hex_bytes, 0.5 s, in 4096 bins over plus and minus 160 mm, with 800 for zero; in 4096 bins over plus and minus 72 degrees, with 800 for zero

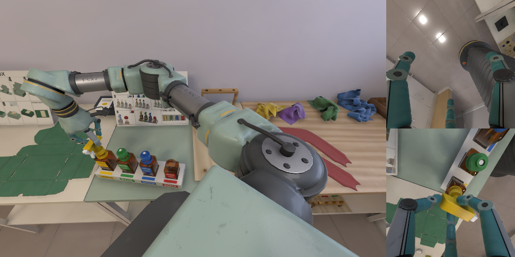R -370 451 356, 1 100 6, -15 6 -99, 29, tips 0 -27 145, 18 12 146, -16 10 146. L -483 310 -246, 0 100 0, 14 0 99, 142, tips 0 82 147, 71 -41 147, -71 -41 147. Base. Head -52 47. Camera 659, 0 74 68, 100 0 0

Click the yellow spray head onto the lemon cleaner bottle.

7F780E89C800800800E5F80080080080B80080C8008008007FD7FE7FF800800800000800800800800800800800800800800800800800800
